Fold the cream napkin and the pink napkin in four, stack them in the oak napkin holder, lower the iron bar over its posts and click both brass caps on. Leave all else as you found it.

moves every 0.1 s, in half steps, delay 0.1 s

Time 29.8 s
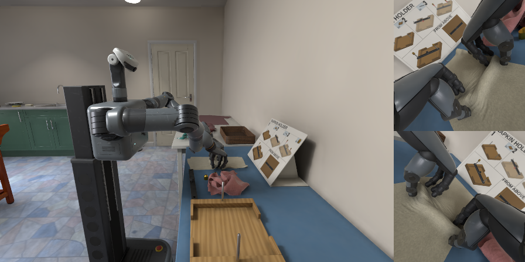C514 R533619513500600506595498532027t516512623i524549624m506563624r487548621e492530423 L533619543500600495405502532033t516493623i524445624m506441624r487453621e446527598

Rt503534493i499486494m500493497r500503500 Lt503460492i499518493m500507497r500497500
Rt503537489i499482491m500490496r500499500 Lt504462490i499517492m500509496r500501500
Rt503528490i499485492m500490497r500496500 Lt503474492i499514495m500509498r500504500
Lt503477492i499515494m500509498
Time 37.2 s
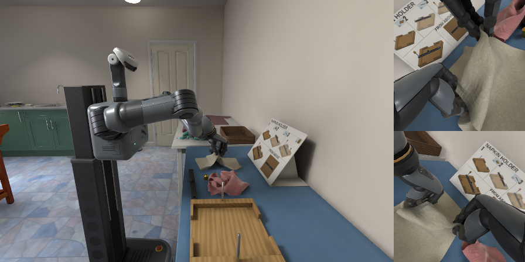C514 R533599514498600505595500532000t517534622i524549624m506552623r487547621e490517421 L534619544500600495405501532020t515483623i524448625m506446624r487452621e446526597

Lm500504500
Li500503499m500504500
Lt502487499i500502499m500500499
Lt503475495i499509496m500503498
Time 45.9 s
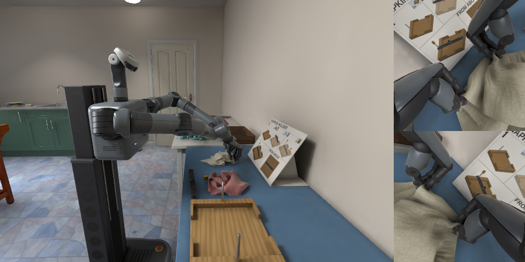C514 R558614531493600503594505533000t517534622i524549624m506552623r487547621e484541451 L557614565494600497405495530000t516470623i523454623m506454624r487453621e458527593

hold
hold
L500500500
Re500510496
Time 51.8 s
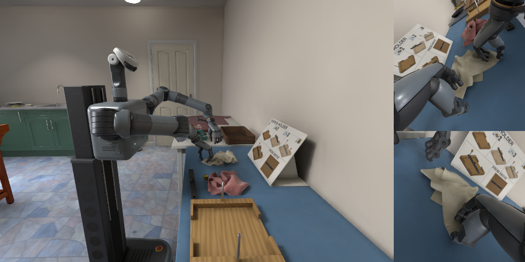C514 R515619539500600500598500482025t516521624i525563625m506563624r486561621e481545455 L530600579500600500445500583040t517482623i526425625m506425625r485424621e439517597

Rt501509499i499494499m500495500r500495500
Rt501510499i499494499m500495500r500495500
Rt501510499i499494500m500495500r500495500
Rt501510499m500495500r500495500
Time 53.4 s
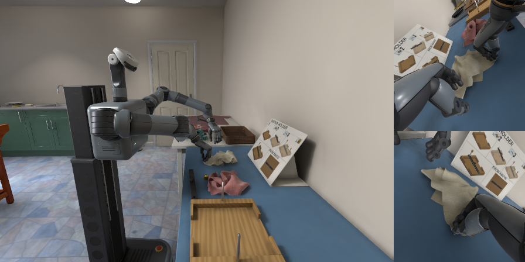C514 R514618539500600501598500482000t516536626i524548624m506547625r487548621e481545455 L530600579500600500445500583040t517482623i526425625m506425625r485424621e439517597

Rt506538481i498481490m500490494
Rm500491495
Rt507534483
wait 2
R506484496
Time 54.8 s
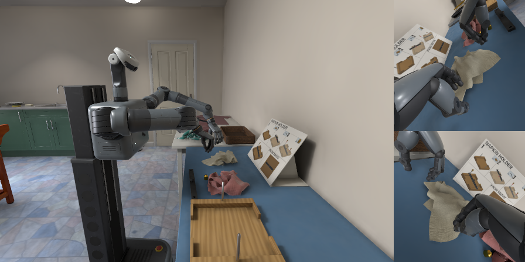C514 R517599531500600500599500512000t516541624i524551625m506550624r487550621e490532438 L531601576500600500445500583040t517482623i526425625m506425625r485424621e439517597

R514460453500462500500t501505498i500498499m500499500e508468423 L499506472
R516462455500462502500t501504499m500499500e504478422 L496510464
R520464455500462502500t501503499e498478430 L496516454
R522466455500464500500e494478432 L497520442
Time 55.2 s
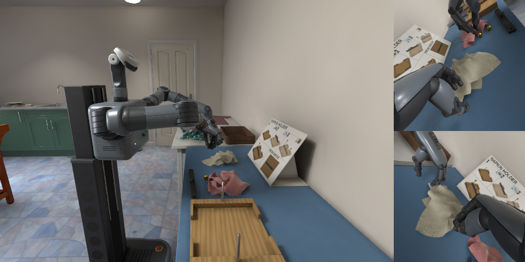C514 R520590521500600500592500539000t516541624i524552625m506551625r487552621e491525421 L530602570500600500445500583040t517482623i526425625m506425625r485424621e440517597

R522468457500464500500i500499500m500500499e493484438 L497522436
R518476463500470500500 L495518442
R517484471500478500500 L496516454
R509492484498488500500 L499510474
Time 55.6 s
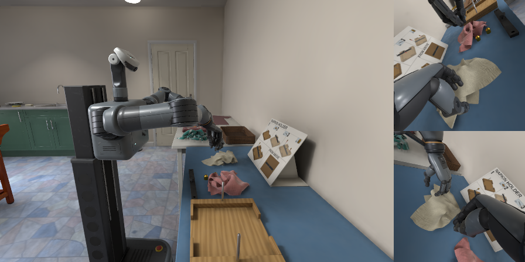C514 R524584512500600500579500561000t516541624i524552625m506551624r487552621e490522407 L529607558500600500445499583040t517482623i526425625m506425625r485424621e442518597

hold
hold
L498500502
hold
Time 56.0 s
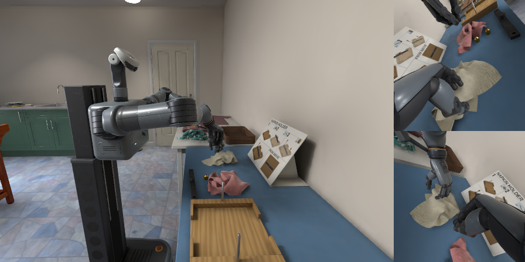C514 R526583510500600500576500565000t516541624i524552625m506551624r487552621e489521405 L529608555500600500445500583040t517482623i526425625m506425625r485424621e442519597

hold
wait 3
Ri500499499
hold
Rm500499500
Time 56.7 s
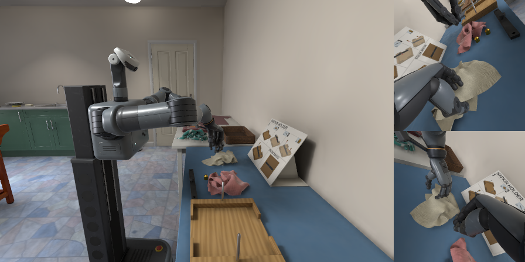C514 R526583510500600500576500565000t516541624i524552625m506551624r487552621e489521405 L529608555500600500445500583040t517482623i526425625m506425625r485424621e442519597

Rt501503498
hold
Rt501504499i500498500
Rt500502499i500501500m500501500r500502500
R500498500t500491501i501511502m500512502r499512501 L500498500
Rt500478500i502522501m500524502r498523501
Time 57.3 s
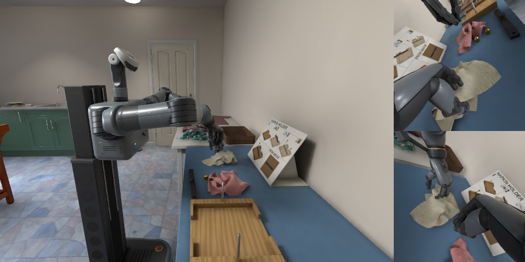C514 R526583510500600500576500565000t516541623i524553625m506551624r487553621e489521405 L529608555500600500445500583040t517482623i526425625m506425625r485424621e442519597

R500496500t500472500i502525500m500524500r498524500 L500496500
R496502506500494500500m500515499r499514499 L500496504
R489514517500484500500i501510499m500509499r499509499 L503494514
R483528529500476500500t501496500m500505500 L503492524
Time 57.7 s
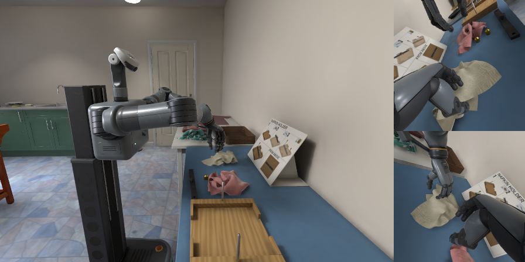C514 R525583511500600500574500568045t516515623i526578625m506576625r485576621e489521405 L529607555500600500445500583040t517482623i526425625m506425625r485424621e442519597

R482538539500470500500t501500501i500501500 L506492532
R480542545500464500500 L506492536
R480544547500462500500t500501500 L506492538
R484546547502464500500 L506492538
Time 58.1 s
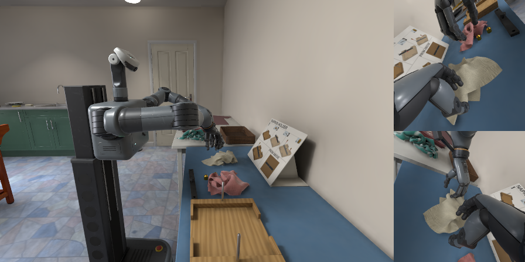C514 R521591520500600499555501583050t517513624i527580625m506580625r484580621e491525410 L530605562500600500445500583040t517482623i526425625m506425625r485424621e441518597

R486548545502464500500e504520542 L508492538
R486548545500464500500 L508492540
R488550547500464500500 L508494542
R490550543500466500500 L506496538
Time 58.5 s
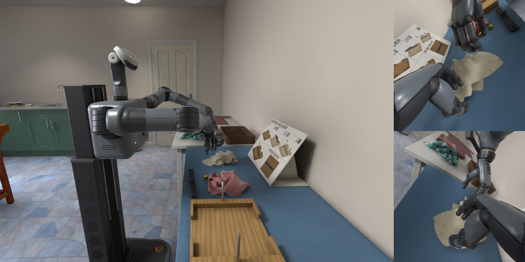C514 R518601529500600499531501595049t517514624i527580625m506580625r484580621e492530420 L532604571500600500445500583040t517482623i526425625m506425625r485424621e442517597

R494540534502472500500 L506496530
R495526522502482500500 L505496520
L502496508
R498502500500498498500
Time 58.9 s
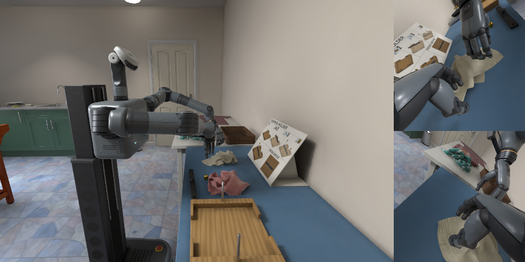C514 R517609536499600500514500599049t517514624i527580625m506580625r484580621e491536429 L533603576500600500445500583040t517482623i526425625m506425625r485424621e442518597

hold
R500498498500500500500
hold
R500500500
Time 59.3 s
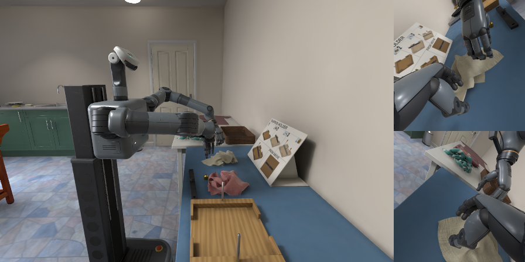C514 R517609536500600500514500599049t517514624i527580625m506580625r484580621e491536429 L533603576500600500445500583040t517482623i526425625m506425625r485424621e442518597

R500510498
R502528494502500500500
R502538492
R502538496 L500500500
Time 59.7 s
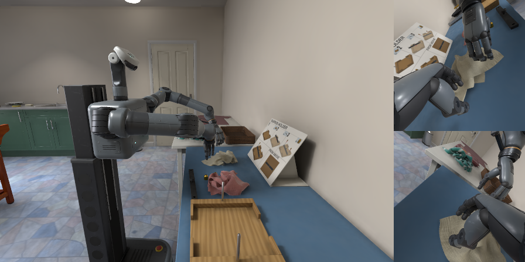C514 R517613535500600501514499599049t517514624i527580625m506580625r484580621e491538429 L533603576500600500445500583040t517482623i526425625m506425625r485424621e442518597

R500532500
R500530500
R498524500
R500514498
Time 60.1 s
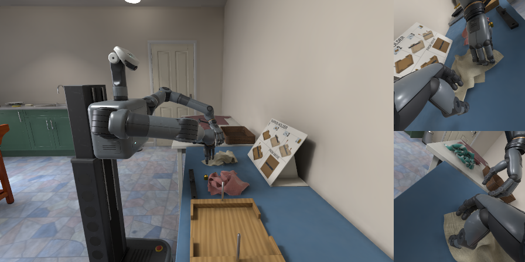C514 R517619535500600501514499599050t517513623i527580625m506580625r484580621e490543429 L533603576500600500445500583040t517482623i526425625m506425625r485424621e442518597

R500514498
Ri500500499
Rt501501500
Rt501505500i500495500m500495500r500495500
hold
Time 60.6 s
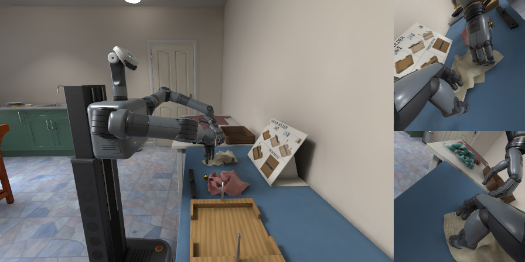C514 R517619535500600501514499599050t516513623i527580624m506580625r484580621e490543430 L533603576500600500445500583040t517482623i526425625m506425625r485424621e442518597

Rm500495500r500495500
Ri500495500m500495500r500495500
Rt501505500i499495500m500495500r500495500
Ri499495500m500495500r500495500
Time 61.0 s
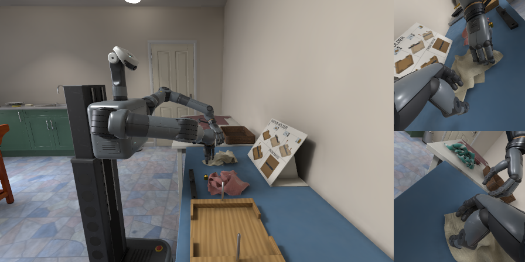C514 R517619535500600501514499599045t516513623i526576625m506574625r485575621e490543430 L533603576500600500445500583040t517482623i526425625m506425625r485424621e442518597

Rt501501500i499495500m500495500r500495500
Ri499494500m500495500r500495500
Ri499494500m500495500r500495500
Ri499494500m500495500r500495500
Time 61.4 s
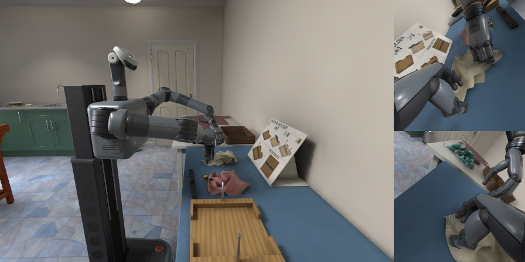C514 R517619535500600501514499599039t516513623i526570625m506568625r486568621e490543430 L533603576500600500445500583040t517482623i526425625m506425625r485424621e442518597

Ri499494500m500495500r500495500
Ri499493499m500495500r500495500
Ri499493499m500495500r500495500
Ri499493500m500495500r500495500
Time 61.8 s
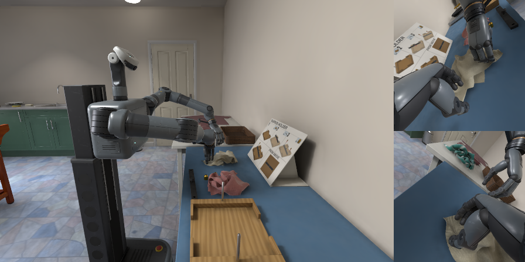C514 R517619535500600501514499599034t516513623i525565625m506562625r486562621e490543430 L533603576500600500445500583040t517482623i526425625m506425625r485424621e442518597

Rm500495500r500494500
Ri500495500m500495500r500494500
Ri499493500m500495500r501494500
Ri499493499m500495499r501494500
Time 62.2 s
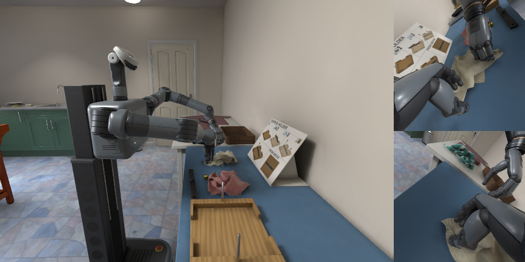C514 R517619536500600501513499599028t516513623i525559625m506556625r487555621e490543430 L533603576500600500445500583040t517482623i526425625m506425625r485424621e442518597

Ri499492499m500495500r501494500
Ri499492498m500495500
Rm500496500
Rt501517499i500494498m500498499
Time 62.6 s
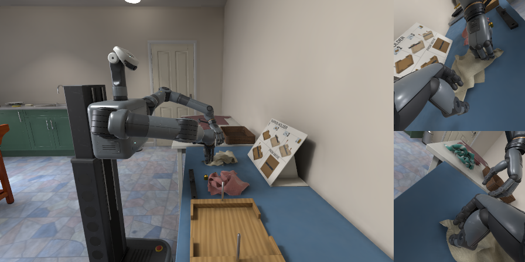C514 R517619535500600501514499599019t517514623i524551625m506550624r487548621e490543430 L533603576500600500445500583040t517482623i526425625m506425625r485424621e442518597

Rt502529495i499489495m500496497
Rt503539489i499484492m500493495
Rt503532489i499485493m500491496
hold
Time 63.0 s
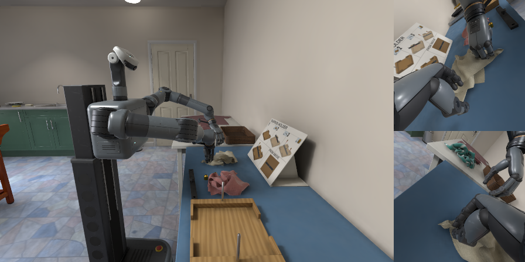C514 R517619535500600500514500599000t517530622i523544622m506546622r487548621e490543430 L533603576500600500445500583040t517482623i526425625m506425625r485424621e442518597

Rt505525491
Rt505527490
hold
Rt505527490
hold
R502498500
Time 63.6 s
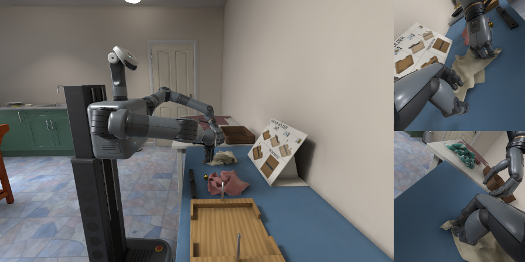C514 R517619535500600501514499599000t515533621i523544623m506545623r487548621e490543430 L533603576500600500445500583040t517482623i526425625m506425625r485424621e442518597

R502470500t505527489
R502440496498504500500e505458486
R501420486498516500500e507440474
R503422476500522500500
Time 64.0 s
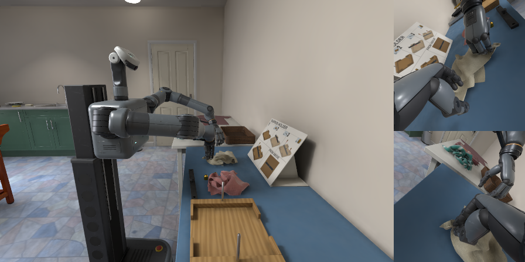C514 R517611534500600500516500599000t515533622i523544623m506545623r487548621e491539428 L534603577500600500445500583040t517482623i526425625m506425625r485424621e442518597

R506436468500522500500
R507456474500516500500
R503480486
hold
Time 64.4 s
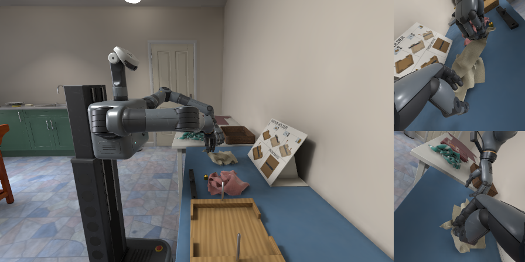C514 R518599529500600500530500595000t515533622i523544623m506545623r487548621e492530421 L533603576500600500445500583040t517482623i526425625m506425625r485424621e442518597

hold
hold
hold
R503490490500512500500 L500500498500504500500t500502500i500498500m500498500r500498500
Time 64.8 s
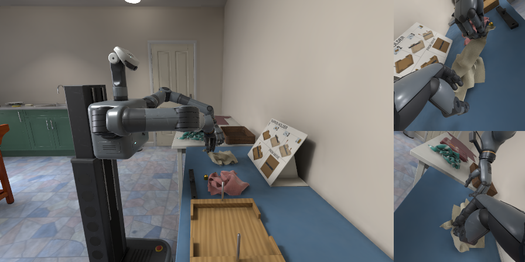C514 R518599529500600500530500595000t515533622i523545623m506545623r487548621e492530420 L533603577500600500445500583040t517482623i526425625m506425625r485424621e442518597

R505480478500524500500 L500500496500508500500t500504500i500496500m500496500r500496500
R508472470500532500500 L497500490500510500500
R508470468500536500500 L495500484500512500500
R510470465500538500500 L495500478500514500500
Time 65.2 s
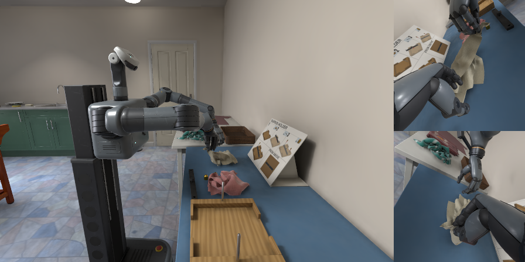C514 R520595524500600500547500588000t515533622i523545623m506545623r487548621e492528416 L533603575500600500449500586047t517485623i526422625m506421625r485421621e443519597

R510472467500538500500e497482476 L495500474500514500500
R510476469500538500500e497484482 L497500472500514500500
R509478472500538500500e497486486 L496502468500514500500
R511478471500540500500 L494506460500516500500
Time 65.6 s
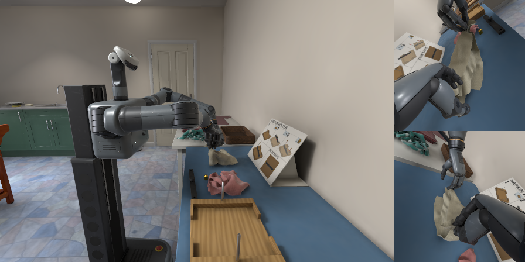C514 R522589517500600500570500572000t515533622i523545623m506545623r487548621e491525411 L532603570500600500459500591048t517486623i526422625m506421625r485421621e445519597

R511478471500540500500 L491510450500518500500
R511480473500538500500 L489516442500518500500
R513484475500536500500 L489518438500516500500
R511488481498532500500 L491516444500512500500
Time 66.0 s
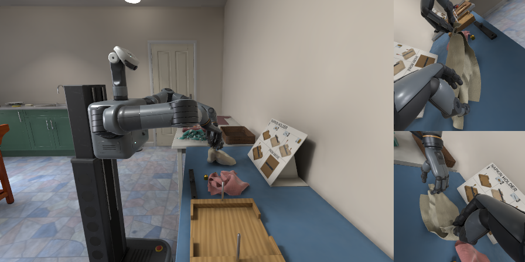C514 R524584511500600500587500549000t515534622i523545623m506545623r487548621e491523409 L530606559500600500471500596048t517486623i526422625m506421625r485421621e447520596

R507490486498524500500 L494512456500510500500
R502494494500512500500 L495508476
R500498498500504500500 L498502492498502500500
hold
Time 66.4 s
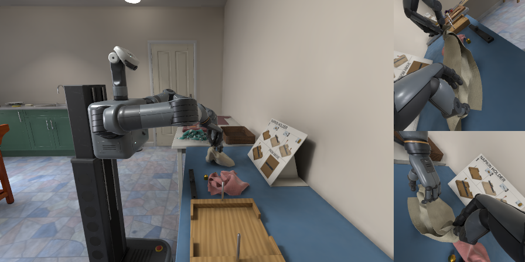C514 R525583509500600500593500536000t515534622i523545623m506545623r487548621e490522409 L529608551500600500477500597048t517486623i526422625m506421625r485421621e450522596

hold
hold
hold
L496502496500510500500
L492504494500522500500
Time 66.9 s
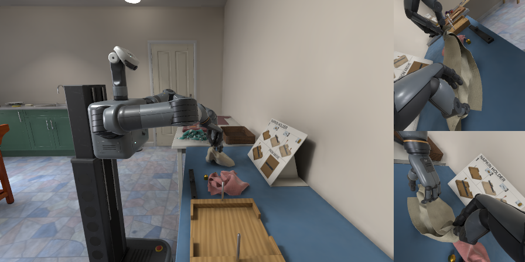C514 R526583509500600500593500536000t515534622i523545623m506545623r487548621e491522409 L529608551500600500477500597048t517486623i526422625m506421625r485421621e450522596

L490506493500532500500
L488508493502536500500
L488508491502538500500
L488506491500538500500
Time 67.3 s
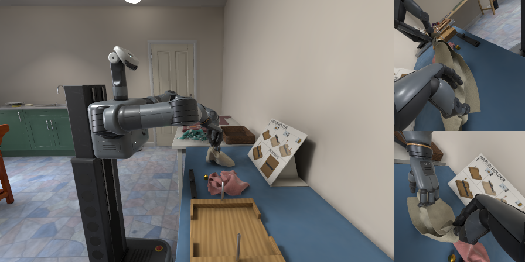C514 R526583509500600500593500536000t515534622i523545623m506545623r487548621e491522409 L526609550500600500501500600048t517486623i526422625m506421625r485421621e453524595

L488506493500532500500e522504491
Re498492500 L492504494500524500500
L496500496500514500500
L498500498
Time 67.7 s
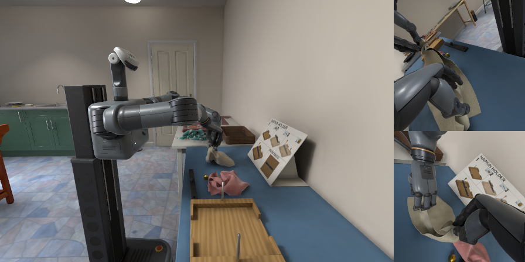C514 R526583509500600500593500536000t515534622i523545623m506545623r487548621e490521410 L524610548500600500523500597048t517486623i526422625m506421625r485421621e457525593

hold
hold
L500516500
L500532500498500502500
L500538500
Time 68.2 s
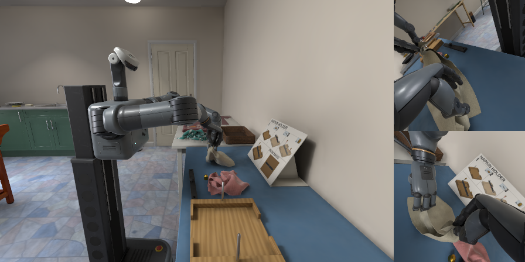C514 R525583509500600500593500536000t515534622i523545623m506545623r487548621e490521410 L524611548500600500524500597048t517486623i526422625m506421625r485421621e457526593

L500532500
L500528500
L498524500
L498516500
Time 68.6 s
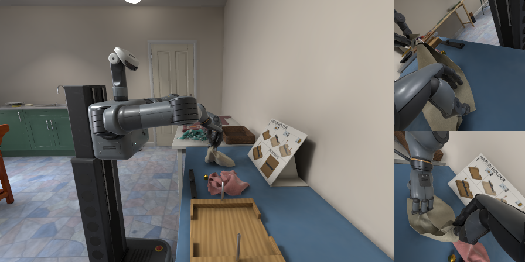C514 R526583509500600500593500536000t515534622i523545623m506545623r487548621e490521410 L524619548499600499523501597048t517486623i526422625m506421624r484421621e460530592

L498516500500500500500i500499500
hold
Lt499499500i500498500
hold
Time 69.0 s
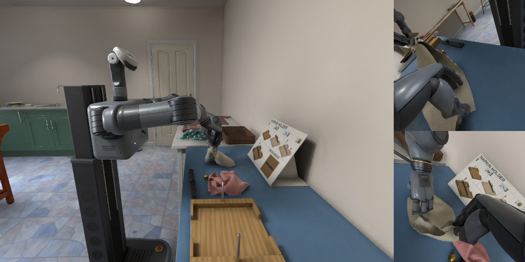C514 R525583509500600500593500536000t515534622i523545623m506545623r487548621e490521410 L524619548500600499523501597048t517486623i526422625m506421624r484421621e459530592

Lt500495500i500504500m500504500r500504500
Lr500505500
Li500505500m500504500
Lt500495500m500504500r500504500
Lt500495500i500505500m500504500r500504500
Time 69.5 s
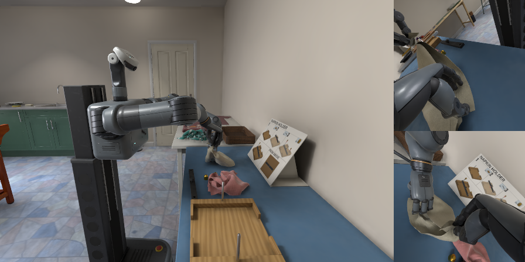C514 R525583509500600500593500536000t515534622i523545623m506545623r487548621e490521410 L524619548500600499523501597045t517486623i526424625m506425624r485425621e459530592

Lm500504500r500504500
Lt500499500i500505500m500504500r500504500
Lm500504500r500504500
Li500505500m500504500r500504500
Lm500504500r500504500
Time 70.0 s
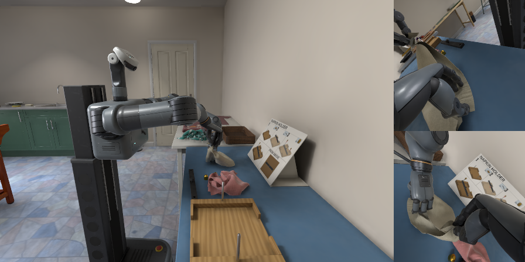C514 R525582509500600500593500536000t515534622i523545623m506545623r487548621e490521410 L524619548500600499523501597040t516486623i526427625m506431624r485431621e460530592

L500516504t500499500i500505500m500504500r500504500
Lm500504500r500504500
Li500505500m500504500r500504500
Li500499500m500504500r500504500
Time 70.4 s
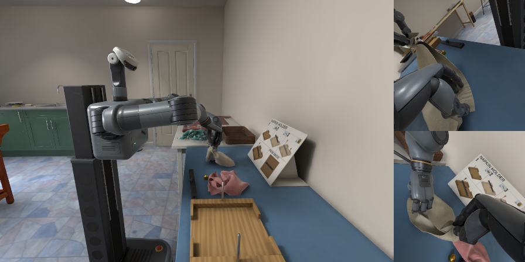C514 R525582508500600500593500536000t515534622i523545623m506545623r487548621e490521410 L524619548500600499523501597036t517486623i526430625m506436624r486436621e460530592

Li500499500m500504500r500504500
Lm500504500r500504500
Lm500505500r500504500
Lm500505500r500504500
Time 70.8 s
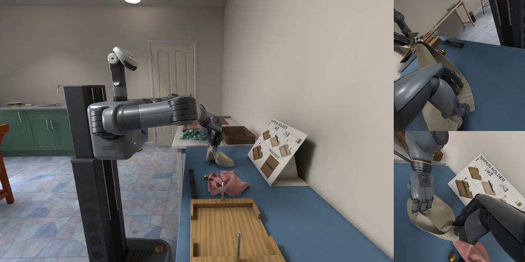C514 R525582509500600500593500536000t515534622i523545623m506545623r487548621e490521410 L524619548500600499523501597034t517485623i526429624m506441624r486440621e460530592

Lm500505500r500504500
Lm500505500r500505500
Lm500505500r500505500
Lm500505500r500505500
